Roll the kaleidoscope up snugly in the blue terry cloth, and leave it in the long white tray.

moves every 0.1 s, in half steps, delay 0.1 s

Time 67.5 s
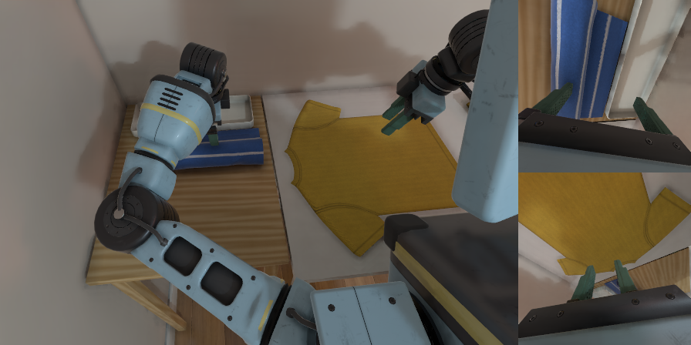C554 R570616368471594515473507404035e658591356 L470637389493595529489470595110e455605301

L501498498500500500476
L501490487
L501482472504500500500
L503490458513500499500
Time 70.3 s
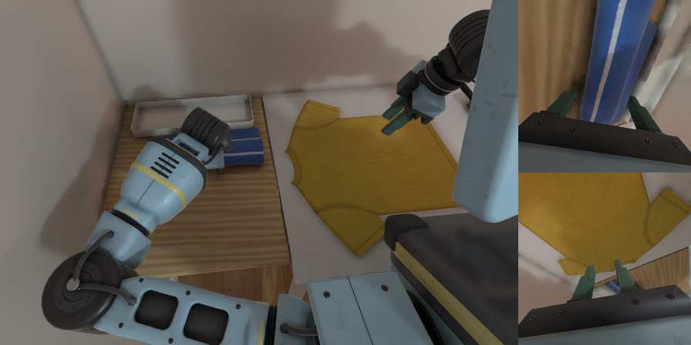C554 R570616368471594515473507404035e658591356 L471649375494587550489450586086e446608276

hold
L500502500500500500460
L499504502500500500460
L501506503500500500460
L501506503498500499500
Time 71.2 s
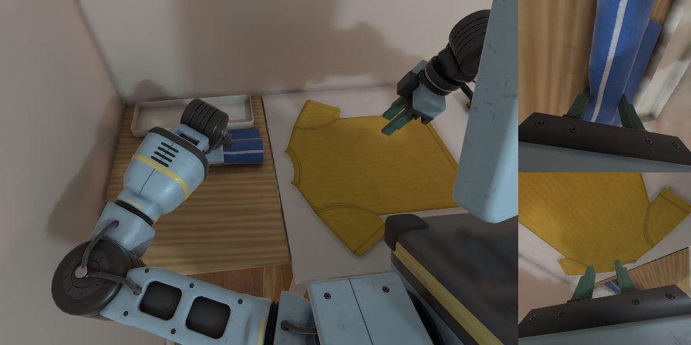C554 R570616368471594515473507404035e658591356 L471650375495592539489461591049e447608281

L502498496450500494500
L502498496446500494500
L499500497445500496500
L501500498445500496500e554484587
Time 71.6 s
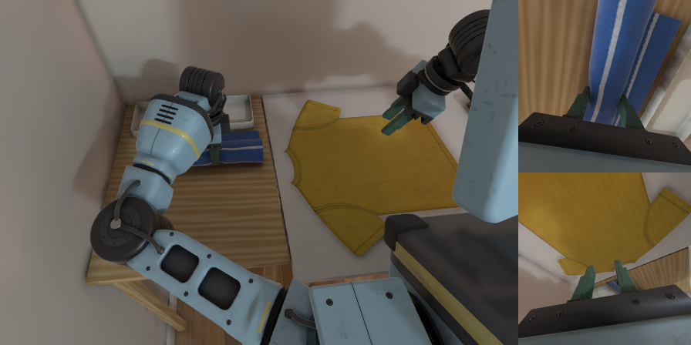C554 R570616368471594515473507404035e658591356 L471650375500600500488500599049e453608298

L500502496448500495500e556474581
L500502496450500496500e563474575
L499502497460500496500e559470565
L501504498468500497500e557464551
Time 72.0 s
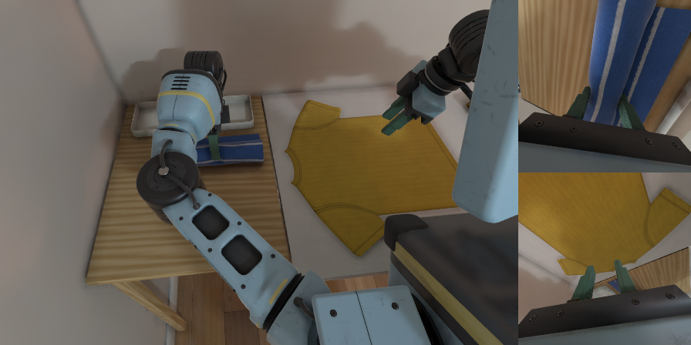C554 R570616368471594515473507404035e658591356 L472650374505592462489539592049e466603316

L498502499478500499500e547470538
L496500500491500500500
hold
hold
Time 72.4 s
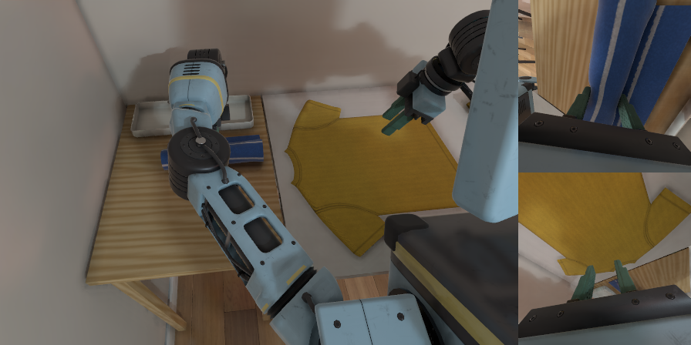C554 R570616368471594515473507404035e658591356 L472650374506587450490550586049e476598325

hold
L500502500
hold
L500502500500500500517
hold
L500500500
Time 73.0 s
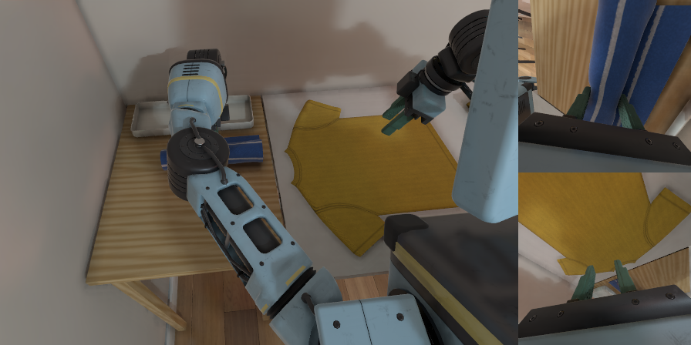C554 R570616368471594515473507404035e658591356 L471650374506587451490550586050e475598324

hold
hold
L499498502
L500496504
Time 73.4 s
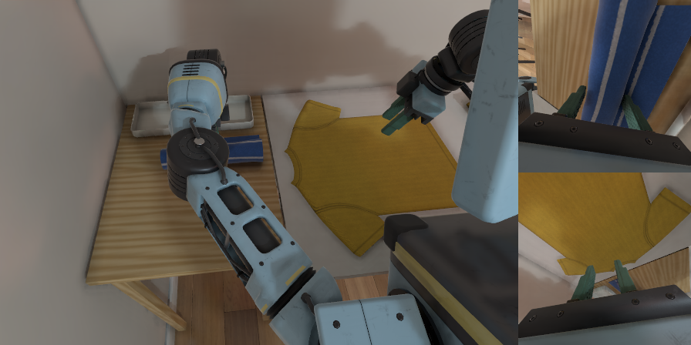C554 R570616368471594515473507404035e658591356 L471650374506587450490550586066e475598324

L499490506508500501500e493482495
L499484508514500502500e482476486
L500486504e488484486
L501496503
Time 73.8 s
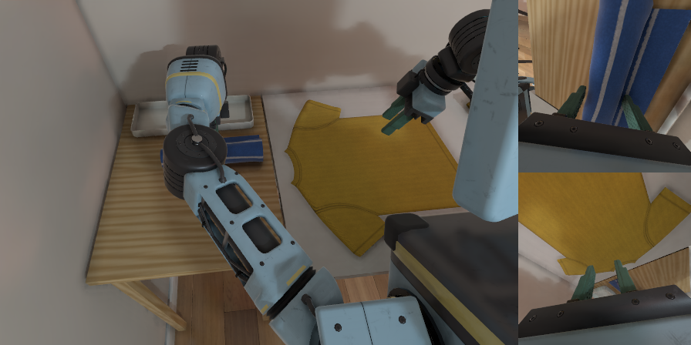C554 R570616368471594515473507404035e658591356 L471648375505589455489545589066e474595323

hold
hold
L499502497519500502514
L500504496537500505500
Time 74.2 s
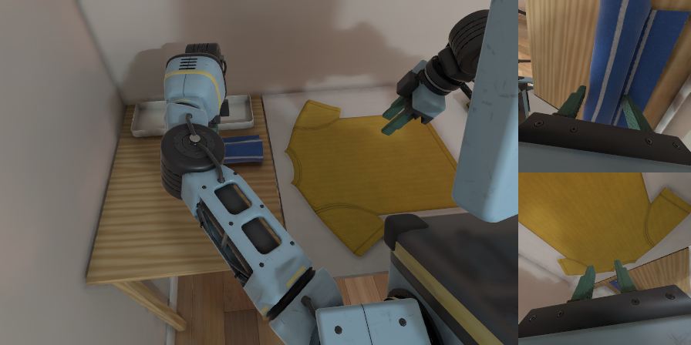C554 R570616368471594515473507404035e658591356 L471647375505590456489544589066e474594323

L499502493548500505500
L502502496552500505500
L501504498557500505500
L501506498561500505500
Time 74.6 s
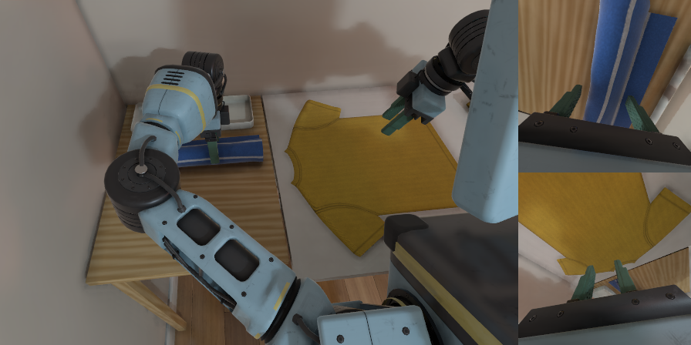C554 R570616368471594515473507404035e658591356 L471648375501599488488512599080e459592305

L500506500561500505500
L500506500559500506500
L502504501550500504500
L502502501542500503500
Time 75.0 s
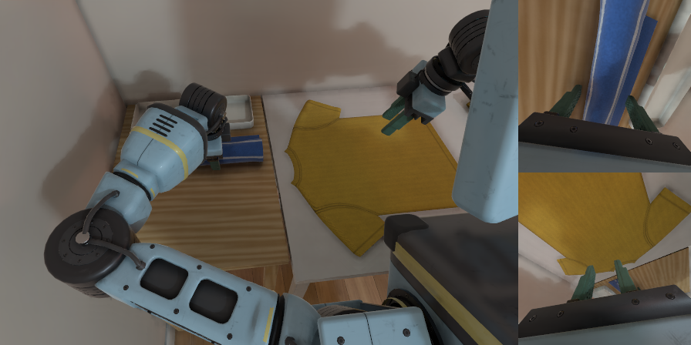C554 R570616368471594515473507404035e658591356 L471649375495594534488466593080e448597284

L502502501525502502500
L500502500510502502500
L500502500502500501500
hold
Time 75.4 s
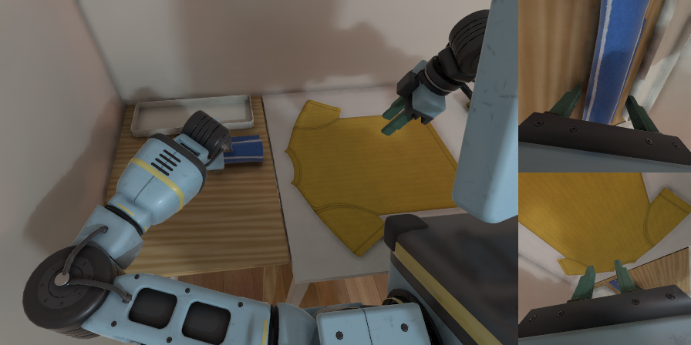C554 R570616368471594515473507404035e658591356 L471649375493585553490447584080e445600275

L500500500498500499464
hold
L499502502500500500500
L501506503
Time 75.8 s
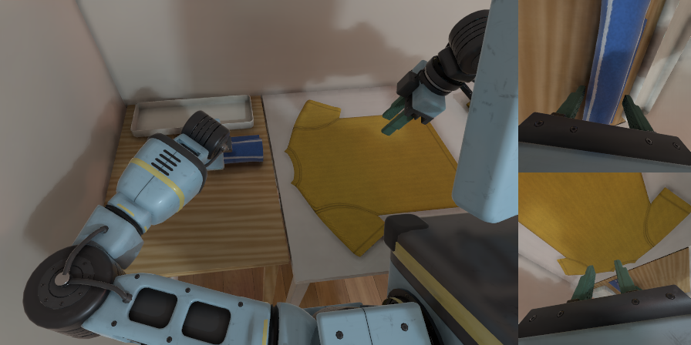C554 R570616368471594515473507404035e658591356 L471649375494585552490447584061e445600275

L501506503
L499504502492500499500
L499504502479500498500e506484531
L498504499464500498500
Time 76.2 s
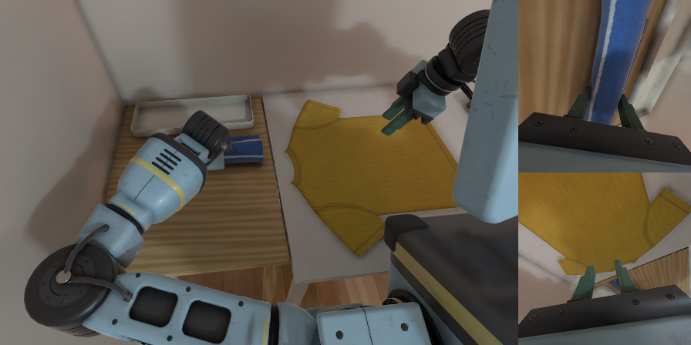C554 R570616367471594515473507404035e658591356 L471650375494586551489449585047e446600276

L499502497452500495500
L500500496446500494500
Re502500501 L500500496441500494500e540472589
L500500496440500493500
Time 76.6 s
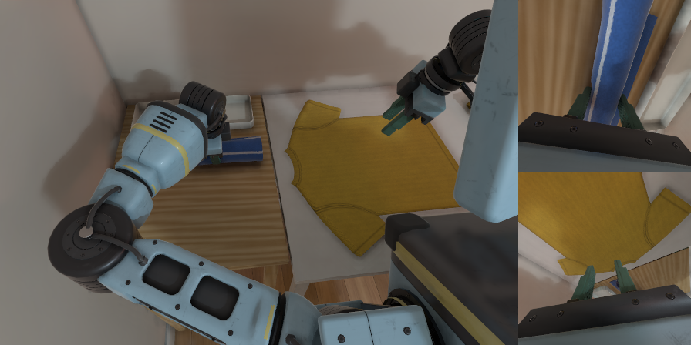C554 R570616368471594515473507404035e658591356 L471650375498598521488479597048e450595290

L500500496440500493500
L502504494441500494500
L502504496445500496500
L500504496450500496500
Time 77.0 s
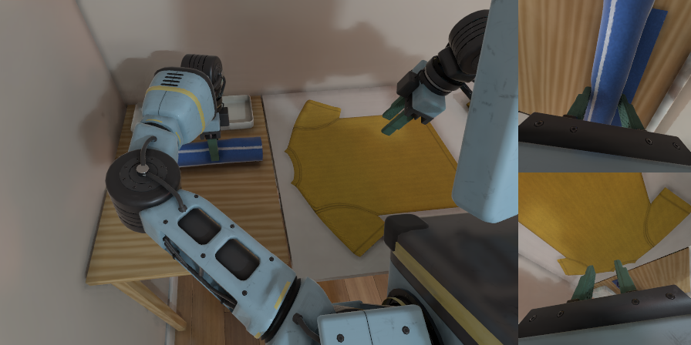C554 R570616368471594515473507404035e658590356 L471649374503597477488523597048e462593310

L500506496456500496500
L502504496470500498500e562512553
L502502496487500499500
hold
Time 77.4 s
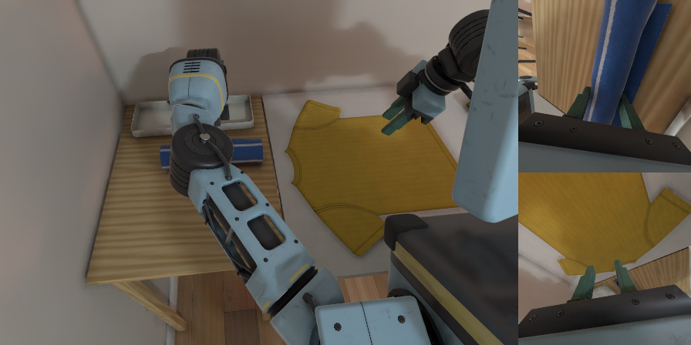C554 R570616368471594515473507404035e658590356 L471650374507585449489552585049e478596326

L499504497
hold
L500504500500500500517
hold
